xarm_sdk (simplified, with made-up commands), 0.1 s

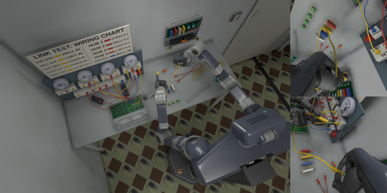R 645 1 319, -12 -12 -99, 70 70 -17, 0, tips 18 35 106, 19 55 108, 6 45 63, -10 43 56, -22 42 50. L 614 186 327, 97 -25 0, 7 25 97, 0, tips 14 -38 125, 17 -54 126, 6 -44 67, -10 -42 60, -22 -40 54. Base. Camera 89 448 1474, 34 -10 -93, -36 -93 -3
right.set_servo_cartesian([644.9, 1.3, 318.7, -170.3, -0.1, 134.8])
right.set_gripper_position(0)
right.move_thumb(18.3, 34.9, 106.0)
right.move_index(18.6, 55.2, 108.1)
right.move_middle(6.5, 44.7, 62.5)
right.move_ring(-9.8, 42.6, 55.8)
right.move_little(-22.0, 41.8, 50.5)
left.set_servo_cartesian([613.9, 186.0, 327.2, 90.2, 14.9, 75.3])
left.set_gripper_position(0)
left.move_thumb(14.4, -37.8, 124.8)
left.move_index(16.5, -54.1, 126.1)
left.move_middle(6.5, -44.0, 67.2)
left.move_ring(-9.6, -41.8, 59.8)
left.move_little(-21.6, -40.4, 53.9)
base.move(0.0, 0.0, 0.0)

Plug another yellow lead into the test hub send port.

right.set_servo_cartesian([645.6, 4.2, 318.4, -170.1, 0.0, 134.8])
right.set_gripper_position(3)
right.move_thumb(19.0, 47.5, 99.1)
right.move_index(20.9, 42.4, 99.9)
right.move_middle(6.5, 44.3, 63.2)
right.move_ring(-9.9, 42.8, 55.6)
right.move_little(-21.5, 41.4, 51.3)
left.set_servo_cartesian([614.6, 188.9, 326.4, 90.2, 15.1, 75.2])
left.move_thumb(15.9, -45.0, 122.8)
left.move_index(17.5, -47.1, 124.1)
left.move_middle(6.5, -44.0, 67.4)
left.move_ring(-9.7, -41.9, 59.5)
left.move_little(-21.4, -40.4, 53.4)
base.move(10.8, 38.5, 1.4)
